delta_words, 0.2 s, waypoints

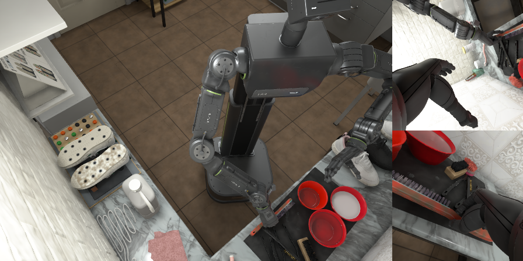R 320 1239 251, 9 99 7, 51 2 -86, 2, tips 13 29 105, 13 49 105, 5 38 53, -9 36 47, -18 35 43. L 526 945 331, 6 41 -91, 100 0 7, 81, tips 12 19 99, 17 -97 100, 3 -98 101, -10 -99 97, -24 -95 80. Base. Camera 1271, 0 87 49, 100 0 0

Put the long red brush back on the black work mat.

R down 16 near 1 tipright 1 close 2t504523491i505479490m500500500r500499500l500500500 L right 0t500499500i500501500m500500500r500500500l499499500 B500500500
